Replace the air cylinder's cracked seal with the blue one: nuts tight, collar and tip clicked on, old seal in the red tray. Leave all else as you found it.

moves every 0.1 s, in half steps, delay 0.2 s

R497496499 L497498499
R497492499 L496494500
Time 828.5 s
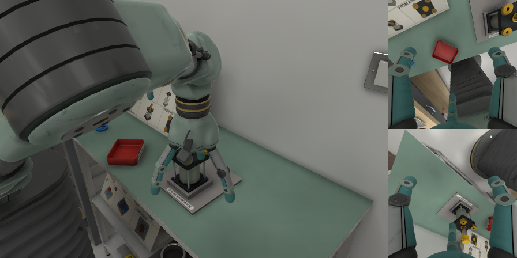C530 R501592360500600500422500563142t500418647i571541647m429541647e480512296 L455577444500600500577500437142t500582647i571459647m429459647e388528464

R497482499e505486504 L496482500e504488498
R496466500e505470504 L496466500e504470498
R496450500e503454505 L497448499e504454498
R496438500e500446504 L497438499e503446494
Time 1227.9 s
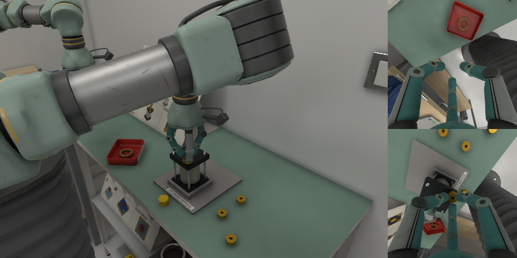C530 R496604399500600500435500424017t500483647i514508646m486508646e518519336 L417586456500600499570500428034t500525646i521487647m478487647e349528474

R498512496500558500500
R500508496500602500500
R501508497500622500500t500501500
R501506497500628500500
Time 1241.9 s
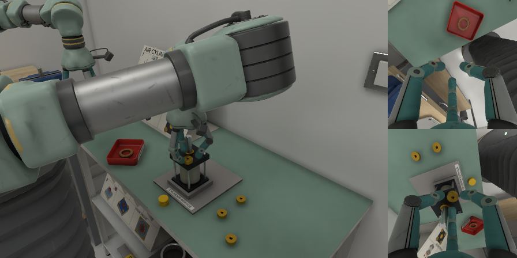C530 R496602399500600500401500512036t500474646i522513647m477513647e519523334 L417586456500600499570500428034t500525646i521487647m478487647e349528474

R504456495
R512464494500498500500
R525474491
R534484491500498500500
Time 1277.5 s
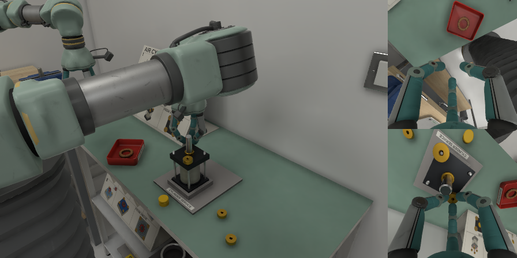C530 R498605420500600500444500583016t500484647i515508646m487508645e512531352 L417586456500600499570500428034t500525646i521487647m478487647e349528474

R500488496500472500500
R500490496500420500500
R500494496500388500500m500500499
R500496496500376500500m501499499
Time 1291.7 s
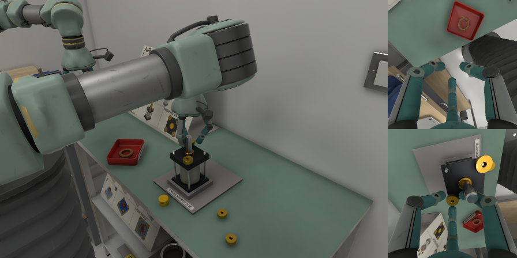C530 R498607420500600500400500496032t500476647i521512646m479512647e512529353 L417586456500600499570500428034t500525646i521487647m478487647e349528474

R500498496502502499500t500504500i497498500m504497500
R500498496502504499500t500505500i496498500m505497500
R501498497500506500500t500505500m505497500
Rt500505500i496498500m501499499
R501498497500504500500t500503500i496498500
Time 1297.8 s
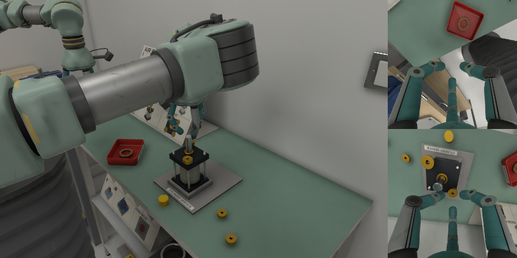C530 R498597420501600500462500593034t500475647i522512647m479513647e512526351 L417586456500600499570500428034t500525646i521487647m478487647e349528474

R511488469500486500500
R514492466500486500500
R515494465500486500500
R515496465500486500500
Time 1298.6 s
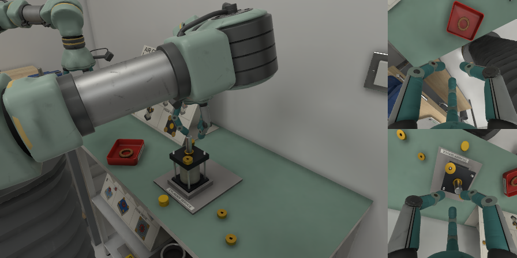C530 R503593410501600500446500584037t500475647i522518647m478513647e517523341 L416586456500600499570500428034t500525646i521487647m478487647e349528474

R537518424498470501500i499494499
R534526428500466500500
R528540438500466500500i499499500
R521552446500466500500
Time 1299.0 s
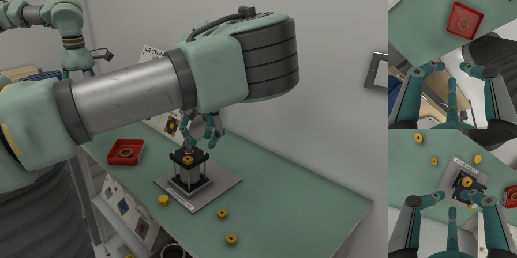C530 R509596398500600500432500574035t500475647i522513646m478513647e521524329 L417586456500600499570500428034t500525646i521487647m478487647e349528474

R519564454500466500500
R518572457500466500500
R517576459500468500500
R517576459500468500500e506536477
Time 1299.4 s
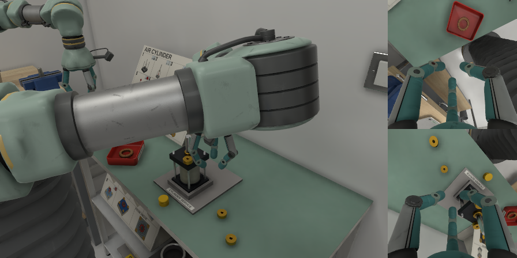C530 R513607389500600500418500558035t500475647i522513647m478513647e523529321 L417586456500600499570500428034t500525646i521487647m478487647e349528474

R516572462500470500500e504532482
R514562466500472500500
R512552471502478499500
R509540477501482497500
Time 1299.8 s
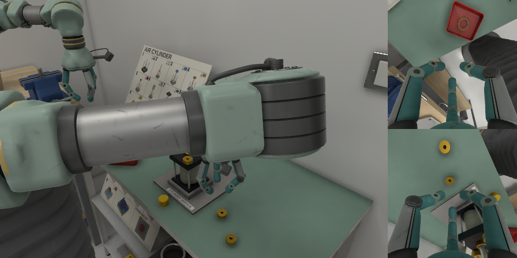C530 R516620383500600500409500541035t500475647i522513647m478513647e524535317 L417586456500600499570500428034t500525646i521487647m478487647e349528474

R505528484499488498500
R503516489500492500500
hold
R500502496500498500500
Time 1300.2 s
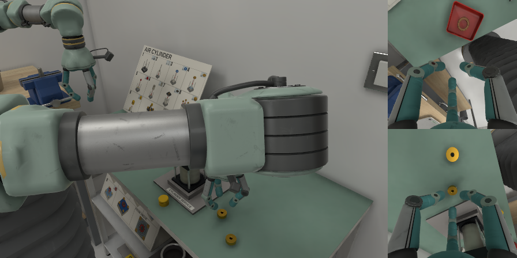C530 R518626380500600500405500533035t500475647i522513647m478513647e525539315 L417586456500600499570500428034t500525646i521487647m478487647e349528474

hold
hold
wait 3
R497498499
hold
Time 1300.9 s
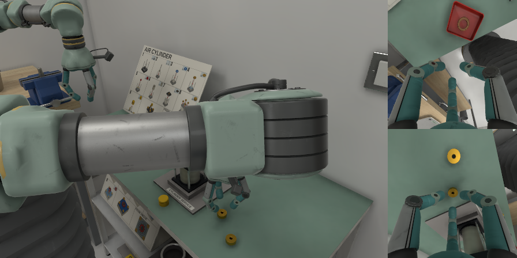C530 R518627380500600500405500532035t500475647i522513647m478513647e525539315 L417586456500600499570500428034t500525646i521487647m478487647e349528474

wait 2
R497504499
R497512499
R497524499
R497534499
R497536499
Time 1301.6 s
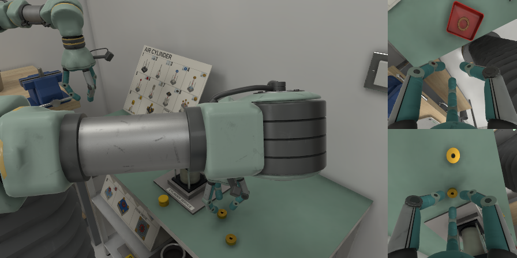C530 R517629380500600500405500532035t500475647i522513647m478513647e524540316 L417586456500600499570500428034t500525646i521487647m478487647e349528474

R498534496
R499522498
R499514498
R499506498
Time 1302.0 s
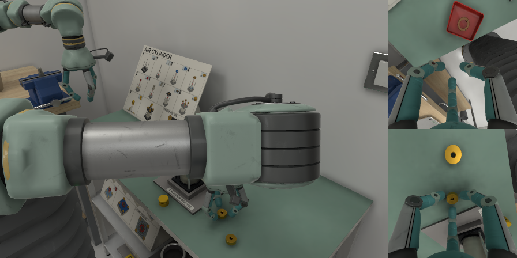C530 R517636380500600500405500532035t500475647i522513647m478513647e524544317 L417586456500600499570500428034t500525646i521487647m478487647e349528474

hold
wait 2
Rt500505500i495497500m504497500
hold
Rt500505500i495497500m504497500
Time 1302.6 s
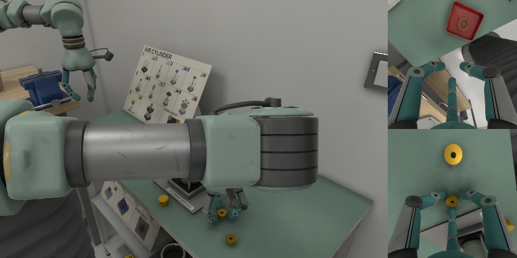C530 R517637380500600500405500532034t500475647i522513647m478513647e524545317 L417586456500600499570500428034t500525646i521487647m478487647e349528474

Rt500505500i495497500m505497500
Rt500505500i495497500m505497500
Rt500500499i499500500m502499500
Rt500504498i494496497m506497497
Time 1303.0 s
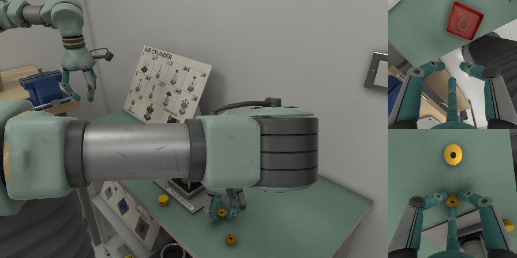C530 R517637380500600500405500532023t500481647i517510647m483510647e524545317 L417586456500600499570500428034t500525646i521487647m478487647e349528474

Rt500509496i489493494m511494494
Rt500512495i485491491m514492492
hold
R497492499i486492492
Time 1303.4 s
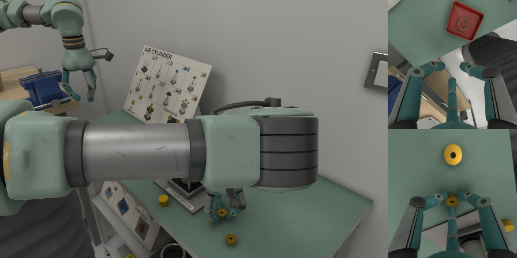C530 R517637380500600500405500532021t500481647i516509647m484509647e524545317 L417586456500600499570500428034t500525646i521487647m478487647e349528474

R497480499i486493493
R497464504500498500500
R496446509500494500500
R494436514500488500500
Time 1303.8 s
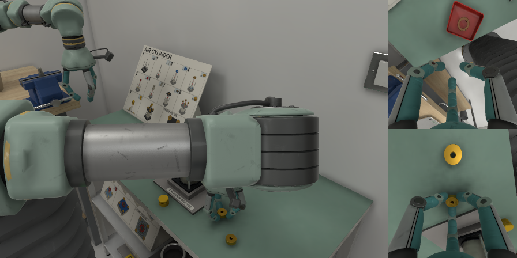C530 R517635380500600500405500532020t500481647i515509646m484509646e524544317 L417586456500600499570500428034t500525646i521487647m478487647e349528474

R491434518500484500500
R490436523500482500500
R489438526500480500500
R489434531500476500500
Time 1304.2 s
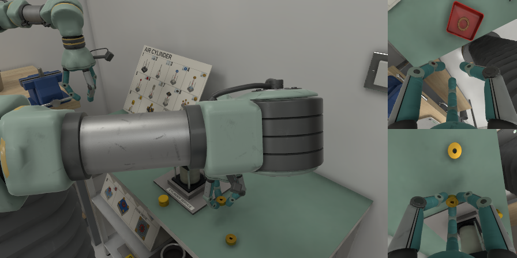C530 R516625383500600500403500525020t500481647i515509646m484509646e524537318 L417586456500600499570500428034t500525646i521487647m478487647e349528474

R486428534500472500500
R485422540501470502500e489448540
R485420540500470500500
R486424539500470500500
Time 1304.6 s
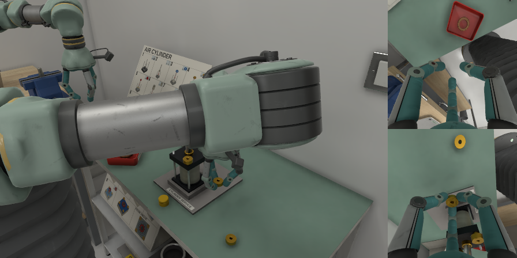C530 R514613389500600500400500510020t500481647i515509646m484509646e523529323 L417586456500600499570500428034t500525646i521487647m478487647e349528474

R488432533500474500500
R487440532501476502500
R489446531500478500500i487492493m512491493
R488452533500478500500
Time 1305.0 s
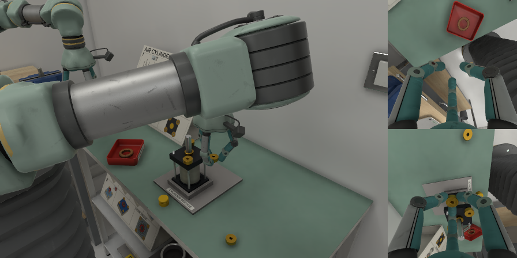C530 R512600396500600500400500492020t500481647i515509646m484509646e521521328 L417586456500600499570500428034t500525646i521487647m478487647e349528474

R487460536500478500500
R485470540502480499500
R485484540502482499500
R486502534500486500500
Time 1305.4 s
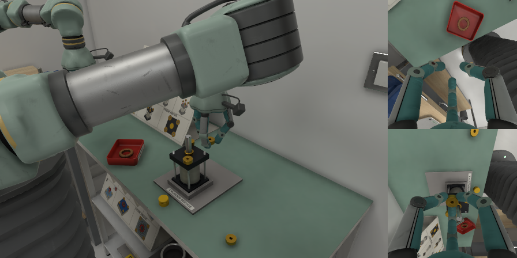C530 R510593402500600500402500479020t500481647i515509646m484509646e518517334 L417586456500600499570500428034t500525646i521487647m478487647e349528474

R489522526500488500500
R493534517
R497538506
R500536500
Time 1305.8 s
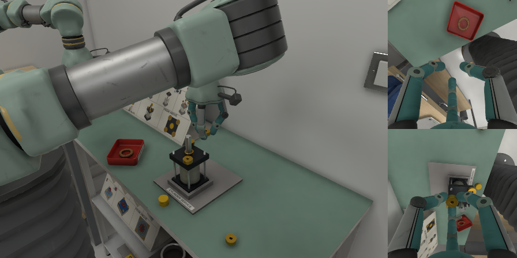C530 R508594408500600500405500470020t500481647i515509646m484509646e516519340 L417586456500600499570500428034t500525646i521487647m478487647e349528474

R499534498
R498528496
R498522496
R499514498
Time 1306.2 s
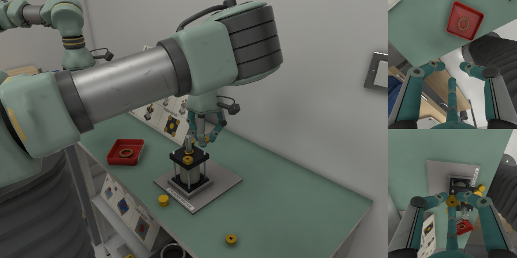C530 R507601409500600500405500470020t500481647i515509646m484509646e517523341 L417586456500600499570500428034t500525646i521487647m478487647e349528474

R501508497
hold
hold
hold
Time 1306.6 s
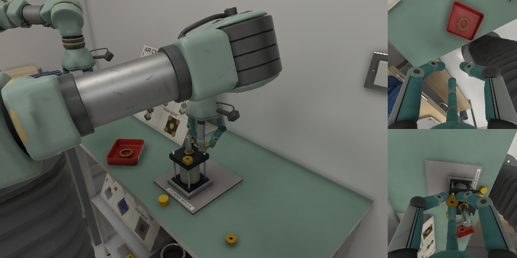C530 R508604409500600500405500470020t500481647i515509646m484509646e517524341 L417586456500600499570500428034t500525646i521487647m478487647e349528474

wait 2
R498498496
hold
R499500494t500512495i488492494m513492493
R499502494
R499506494
R500508496
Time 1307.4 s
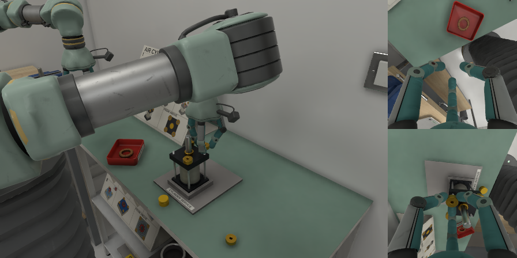C530 R508604409500600500405500470020t500482647i516508647m484509646e517525341 L417586456500600499570500428034t500525646i521487647m478487647e349528474

R499508498
R499508498
R499508498
hold
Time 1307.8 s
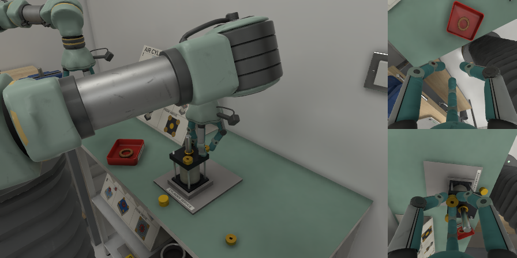C530 R507606409500600500405500470020t500482647i516508647m484509646e517526341 L417586456500600499570500428034t500525646i521487647m478487647e349528474

R498502496500510500500
R498500496500524500500
R498500496500536500500
R498500496500542500500
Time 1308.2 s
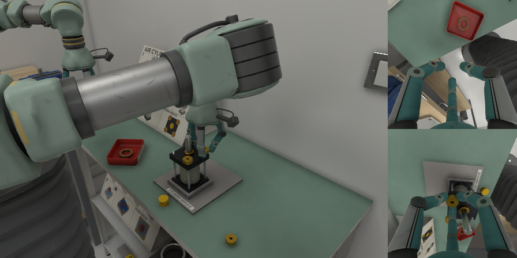C530 R507607409500600500403500475020t500482647i516508647m484509646e517527341 L417586456500600499570500428034t500525646i521487647m478487647e349528474

R498500496500544500500
R498500496500544500500
R498500496500544500500m512490493
R498500496500544500500
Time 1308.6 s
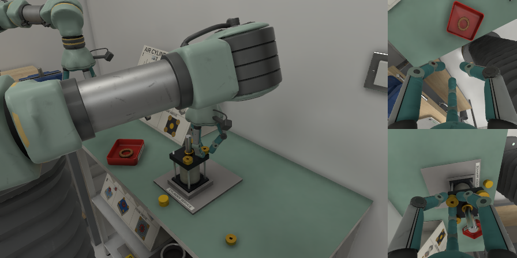C530 R507607409501600500400501501020t500482647i516508647m484509646e517528341 L417586456500600499570500428034t500525646i521487647m478487647e349528474

R499500498500546500500
R499500498500544500500
R499500498500540500500
R499500498500532500500i487494493
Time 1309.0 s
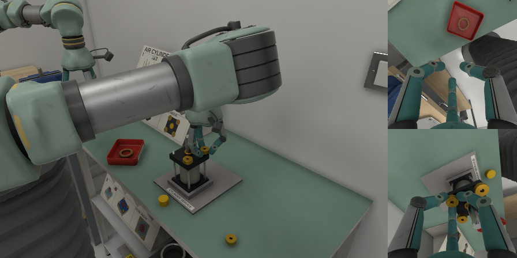C530 R507607409501600500404501528020t500482647i516508647m484509646e517529341 L417586456500600499570500428034t500525646i521487647m478487647e349528474

R498500496500520500500
hold
hold
hold
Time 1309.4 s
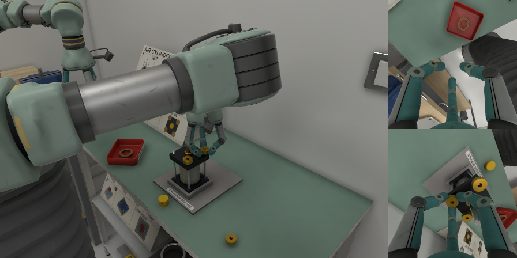C530 R507607409501600500409501542020t500482647i515508646m484509646e518529341 L417586456500600499570500428034t500525646i521487647m478487647e349528474

R499498498t500509496i490495496m509493495
R499494498t500503499i497498499m503497499
R501480497t500499500i501500500m499500500
R501468497t500498500i502501500m498501500
R501468497t500497499i503502499m498501499
Rt500497500m498502500
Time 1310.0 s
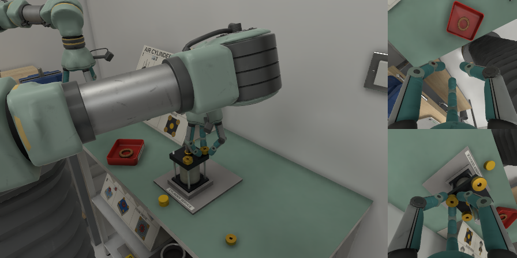C530 R507606409501600500409501542024t500480647i517509647m482510647e517528341 L417586456500600499570500428034t500525646i521487647m478487647e349528474

Ri502502500
hold
hold
Rm499500500
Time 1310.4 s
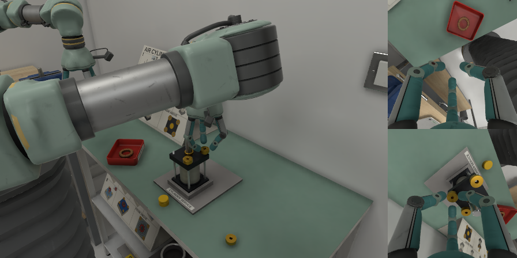C530 R508603409501600500409501542029t500477647i519511646m480511647e517526340 L417586456500600499570500428034t500525646i521487647m478487647e349528474

Ri501500500
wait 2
R500498496501466502500t500506500i496498500m505497500
R500498496501430502500
R500498496500404500500t500506500i496498500m505497500
R499498498502396499500t500504500i496498500m505498500
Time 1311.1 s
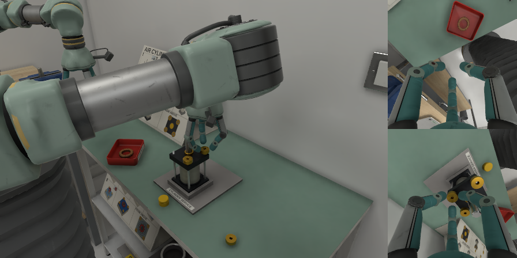C530 R508603409500600500403500525023t500481647i518510647m483510647e518526340 L417586456500600499570500428034t500525646i521487647m478487647e349528474

R499498498502394499500t500501499i499500499m502499499
R499498498500402500500t500508497i491495496m510495495
R499498498500432500500t500501500i498499500m501499500
R499498498500466500500t500506497i493496496m508495496
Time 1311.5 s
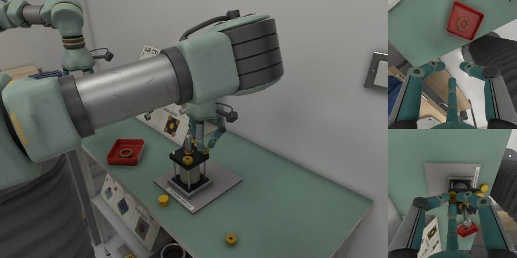C530 R508603409500600500407500463013t500486646i514508645m488507646e517524341 L417586456500600499570500428034t500525646i521487647m478487647e349528474

Rt500512493i485491490m516491490
Rt500497501i502501502m497502502
Rm493504504
R498498496t500492503i507504504m491505503
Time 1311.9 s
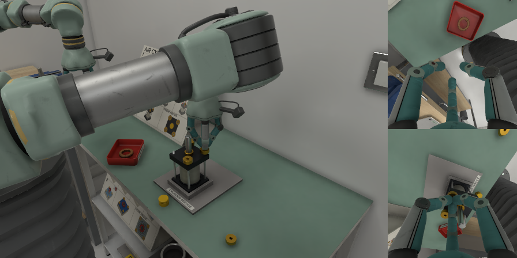C530 R508603409500600500414500449000t500491643i507504642m494503643e517524341 L417586456500600499570500428034t500525646i521487647m478487647e349528474

R498508496m495503501
R500516496500506500500
R500516496500542500500i501501500
R501510497500584500500
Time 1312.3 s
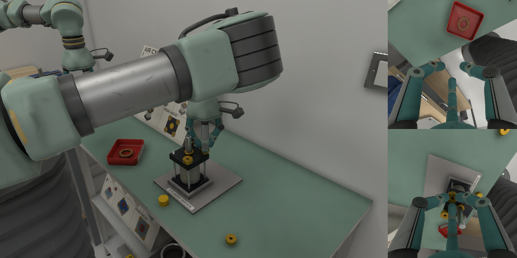C530 R507604409500600500413500450015t500484646i514508646m487508646e517525341 L417586456500600499570500428034t500525646i521487647m478487647e349528474

R500508496500614500500e500514504
R500508496498626501500i500502501m498500502
R500508496498628501500
R500506496498622501500t500499501m497500502
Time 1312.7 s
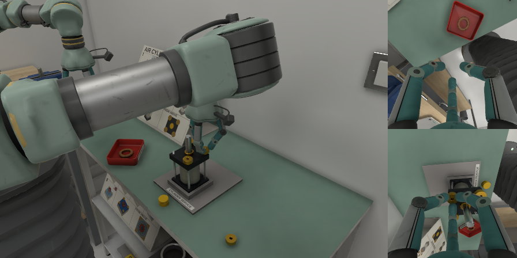C530 R507604409500600501400500506016t500484646i514507646m487508645e517526341 L416586456500600499570500428034t500525646i521487647m478487647e349528474

R502498495500586500500
R502490495500536500500m496500502
R500488496500472500500
R498490496500420500500
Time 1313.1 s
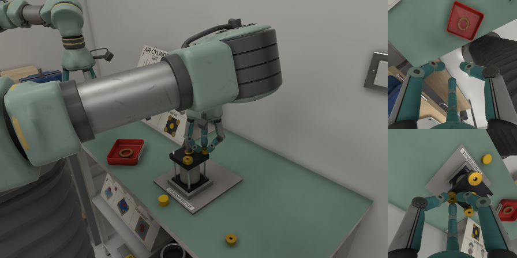C530 R508604409500600500418500558018t500483647i515509647m486509647e518528340 L417586456500600499570500428034t500525646i521487647m478487647e349528474

R498494496500388500500i500499500m501500500
R499496498500376500500
R499496498500374500500m502500499
R499498498502380499500t500501499m501500499
